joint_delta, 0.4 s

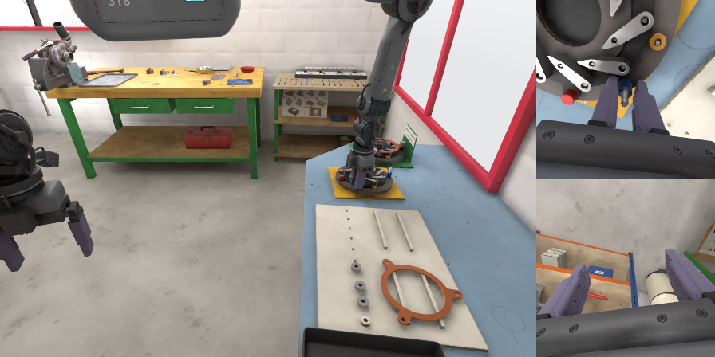R joints 65 56 -95 125 -76 -26 157, 307 -243 259, 0 0 -100, 0 100 0, 94. L joints 17 80 -117 88 10 -7 -2, 0 562 53, 0 0 -100, 100 -9 0, 22. Torso joints 619. Base. Camera 753 -5 613, -82 25 -52, 30 95 -1

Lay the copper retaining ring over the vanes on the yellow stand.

L512550509556481492480500 B500500500
